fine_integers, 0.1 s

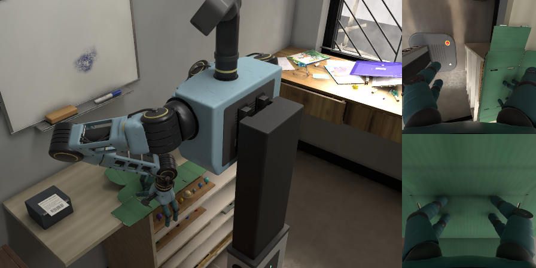R 377 4 867, 0 0 -100, 0 -100 0, 75, tips 19 -45 131, 19 46 131, -19 46 131, -19 -45 131. L 218 134 917, 22 0 -98, 98 -1 22, 112, tips 19 95 113, 19 -57 131, -19 -59 131, -19 89 117. Base. Camera -519 763 1865, 55 -63 -55, -76 -65 0
37749,410,86657,-31408,77,22,7460,1883,-4513,13094,1857,4567,13101,-1857,4576,13105,-1857,-4486,13111,21784,13395,91747,21170,20971,2319,11170,1871,9462,11274,1857,-5691,13110,-1857,-5928,13114,-1857,8876,11706,0,0,0

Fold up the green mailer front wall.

37593,280,85406,-31400,94,13,7121,1957,-4390,13109,1857,4393,13194,-1857,4540,13189,-1857,-4902,13190,24859,17811,93803,21518,21314,1682,11170,1871,9459,11278,1857,-4491,13110,-1857,-4728,13114,-1857,9031,11569,11,4,2
